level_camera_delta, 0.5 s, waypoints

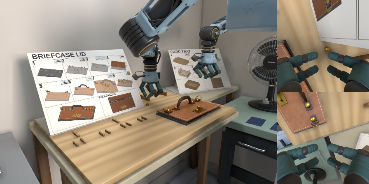R 335 184 928, 2 100 5, -40 -4 91, 19, tips 19 -17 109, 19 18 109, -19 18 109, -19 -18 109. L 55 260 861, 1 100 -1, -45 1 89, 19, tips 19 18 109, 19 -18 109, -19 -18 109, -19 18 109. Base. Camera 314, 0 26 97, 100 1 0

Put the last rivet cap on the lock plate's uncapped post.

R525482521495540504501t500500500i500500500m500499500r500500500 L497525520502451501501t500500500i500500500m500500500r500500500 B500500500
